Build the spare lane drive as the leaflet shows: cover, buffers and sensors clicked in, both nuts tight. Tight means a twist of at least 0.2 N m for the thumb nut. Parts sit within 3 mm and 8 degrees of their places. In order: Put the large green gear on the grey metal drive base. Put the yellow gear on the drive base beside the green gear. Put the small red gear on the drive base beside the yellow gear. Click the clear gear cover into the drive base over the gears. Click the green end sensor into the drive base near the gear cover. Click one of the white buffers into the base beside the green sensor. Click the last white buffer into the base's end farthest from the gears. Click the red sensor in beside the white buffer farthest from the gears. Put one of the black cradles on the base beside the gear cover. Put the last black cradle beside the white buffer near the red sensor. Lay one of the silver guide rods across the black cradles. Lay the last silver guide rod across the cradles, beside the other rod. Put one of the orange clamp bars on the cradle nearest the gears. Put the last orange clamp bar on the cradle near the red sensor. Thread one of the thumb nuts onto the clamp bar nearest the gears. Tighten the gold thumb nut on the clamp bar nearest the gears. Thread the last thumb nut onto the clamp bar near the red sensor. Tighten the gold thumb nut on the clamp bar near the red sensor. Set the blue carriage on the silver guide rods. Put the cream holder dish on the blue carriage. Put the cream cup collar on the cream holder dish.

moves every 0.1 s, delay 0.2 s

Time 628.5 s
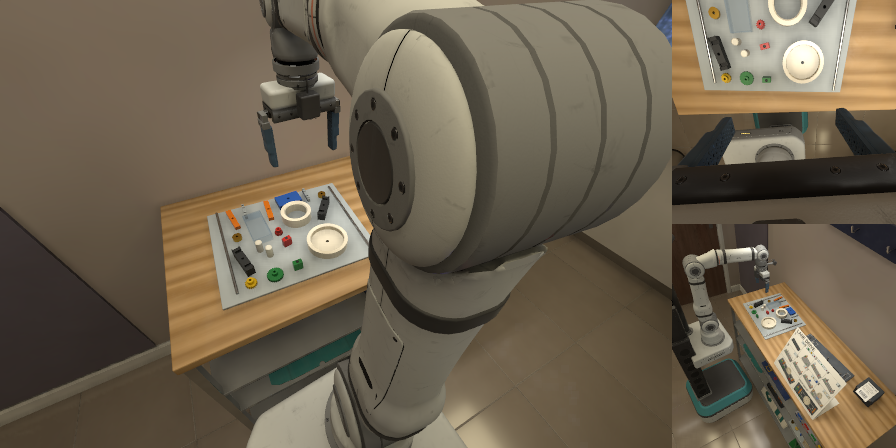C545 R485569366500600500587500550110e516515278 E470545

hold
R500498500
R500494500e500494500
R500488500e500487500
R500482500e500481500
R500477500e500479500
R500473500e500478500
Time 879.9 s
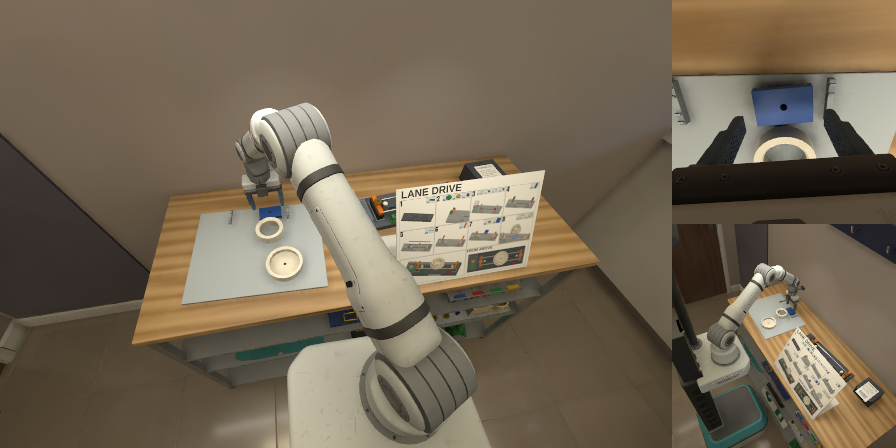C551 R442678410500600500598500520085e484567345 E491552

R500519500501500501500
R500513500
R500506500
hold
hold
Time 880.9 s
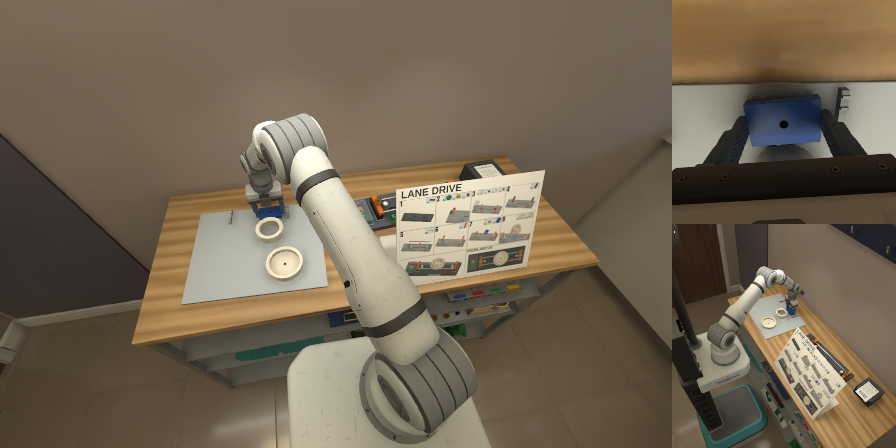C551 R442686410499600501598500520076e483572347 E491552

hold
R500488500
R501475500500501500500
R508459501500504500500
R518454501500509500500
R535460503500513500500
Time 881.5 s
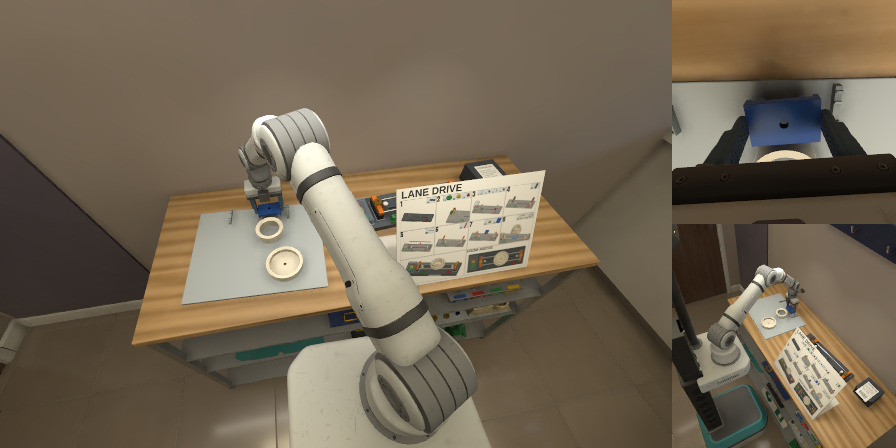C551 R443677410499600501598500518076e485566345 E491552

R549474504499517500500
R559487505499520500500
R561495505499521499500
R562499505500522499500
R562500505500524499500
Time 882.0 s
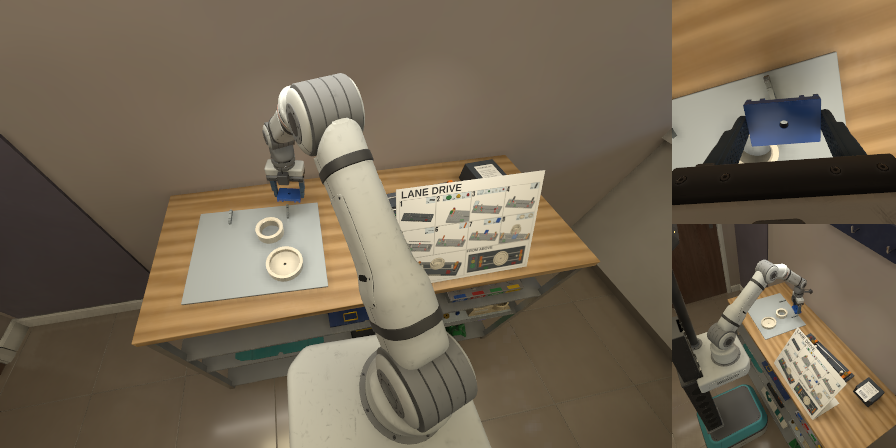C551 R468665413499600500599501487076e499552343 E491552

R562500505500526500500
R562500505500526500500
R561499506500526500500
R561499505500526499500
R562499505500526499500
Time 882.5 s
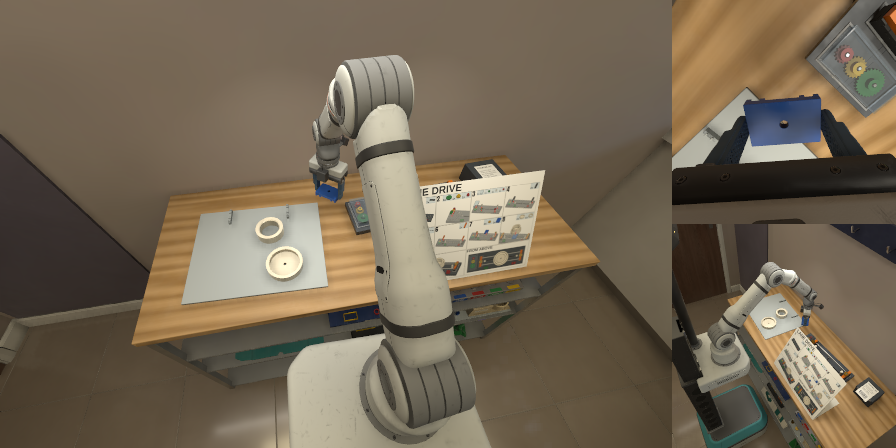C551 R501665416499600500583501444076e516548345 E491552

R562500505500525500500
R562500505500524500500
R561500505500522499500
R561499505500521499500
R561499505500519500500
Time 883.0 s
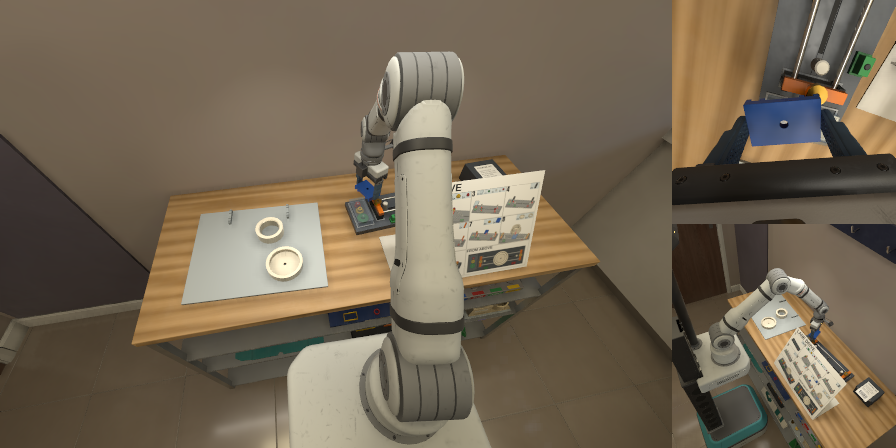C551 R533665418500600500550500414076e533548347 E491552

R561500505500516500500
R559501505500513499500
R551503504500508499500
R542505503
R528509502
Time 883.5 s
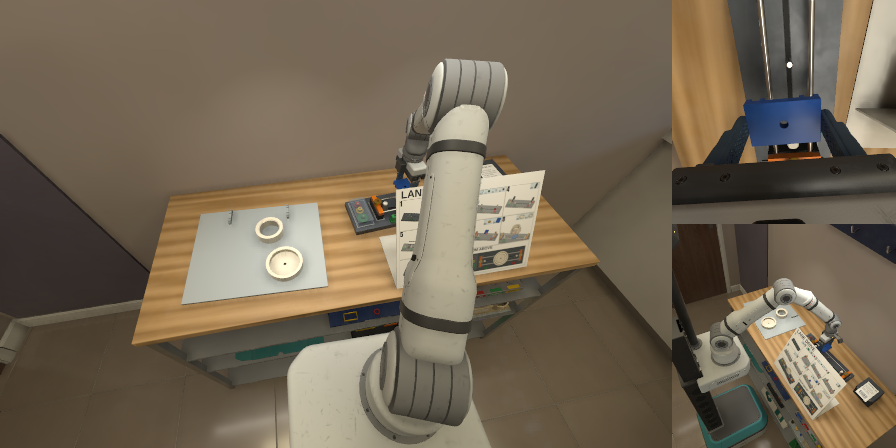C551 R563666421500600500526500403076e548551348 E491552

R517510502
R507508501
hold
hold
hold
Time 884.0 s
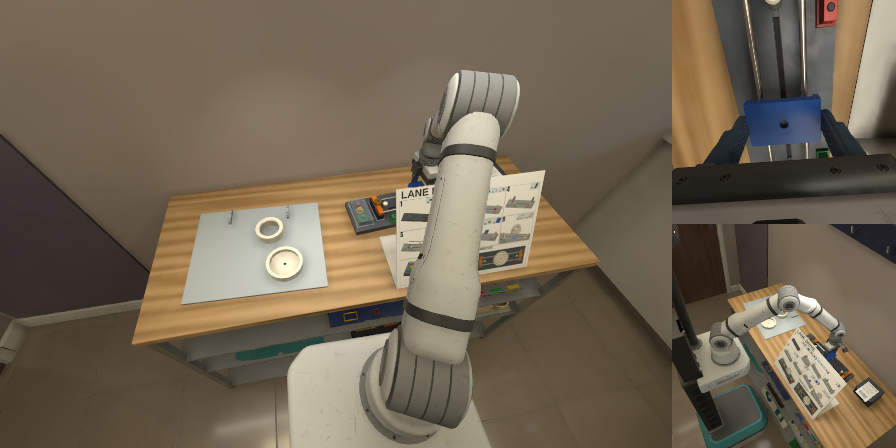C551 R572669422500600500526500403076e553555350 E491552

hold
hold
R500502499
R499504499501500500500
R499506500501500499500
R499505500
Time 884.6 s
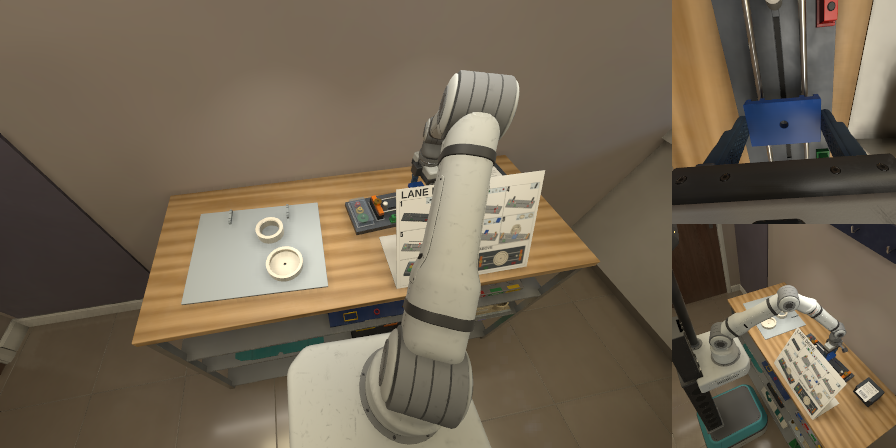C551 R572670422500600501526501403076e553555350 E491552

R500506500
R501506499
R501506499
R500505500
R500505500
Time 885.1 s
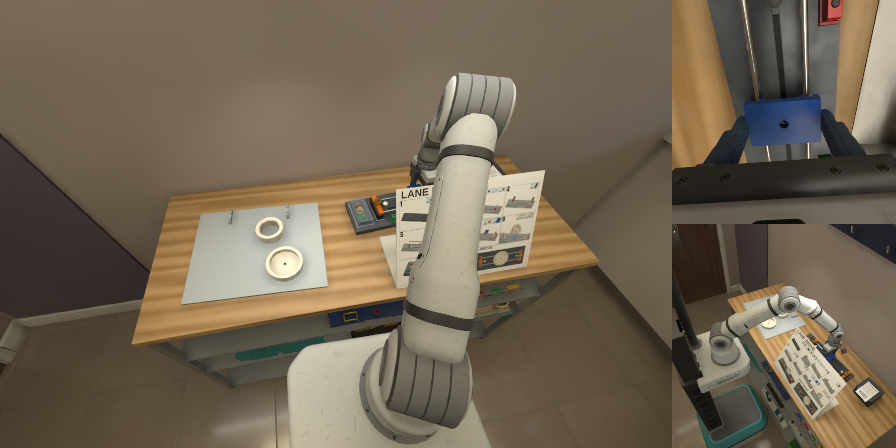C551 R572674422501600501526501403076e553557351 E491552

R500505500
R500505500
R500505500
R500506500
R500505500
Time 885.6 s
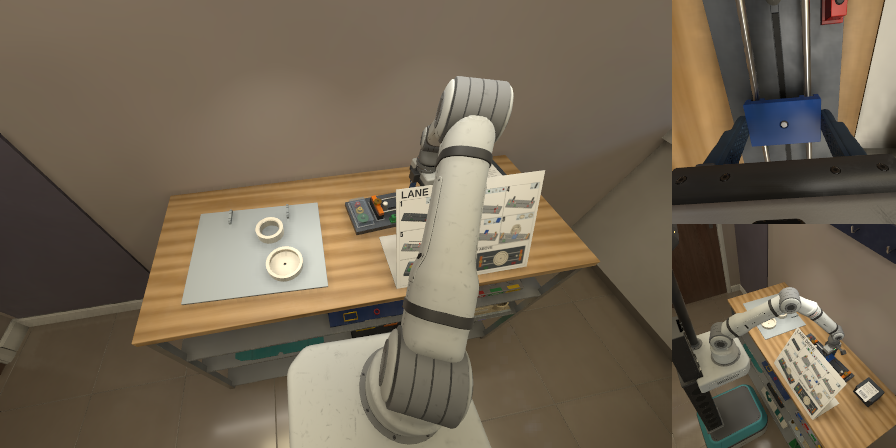C551 R572676422501600501526501403076e553559352 E491552

R500503500
hold
hold
R500501500500500500510
R500501500500500500509
hold
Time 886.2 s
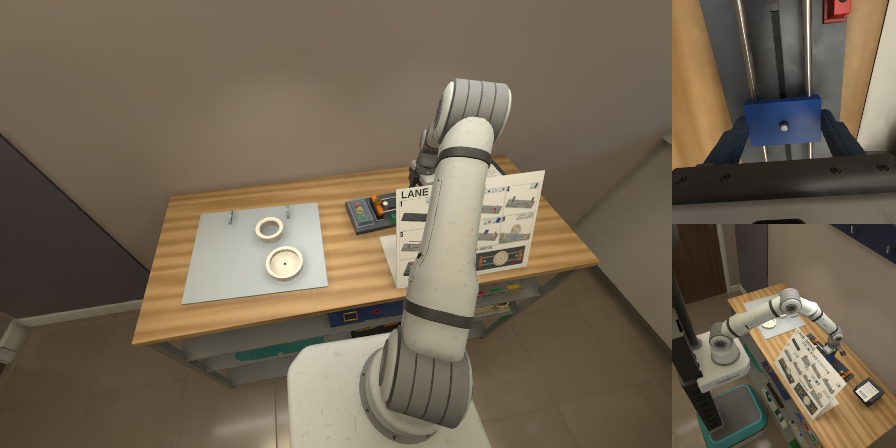C551 R572678422501600501526500403078e554559353 E491552

hold
hold
hold
R500487499
R496475498
R481470492
